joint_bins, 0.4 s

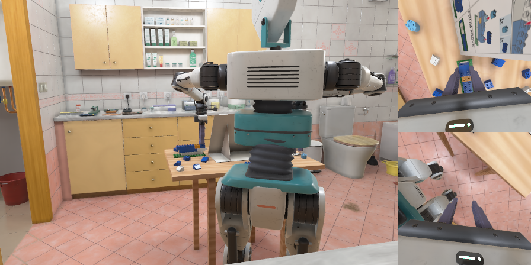R joints 82 33 -99 137 -104 86 49, 258 -101 145, 0 0 -100, 83 -56 0, 46. L joints 86 47 -111 56 102 -69 -55, 556 437 86, 0 0 -100, -88 -47 0, 30. Torso joints 386. Base. Camera -1065 -57 475, 94 29 -19, 30 -95 -1

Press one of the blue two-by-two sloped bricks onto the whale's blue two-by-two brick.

128 128 128 129 127 128 128 92 132 132 129 135 126 126 132 0 128 128 128 128
